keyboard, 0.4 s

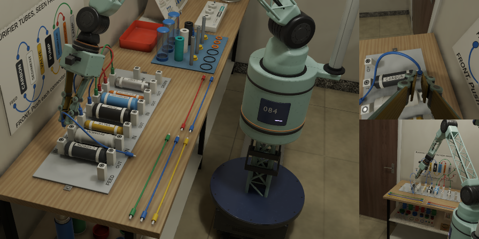R -341 930 1257, -26 88 -39, -84 -1 55, 13. Base. Camera 1075, 3 59 81, 100 -5 0

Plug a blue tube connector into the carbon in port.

> a11 f20 s10 x6
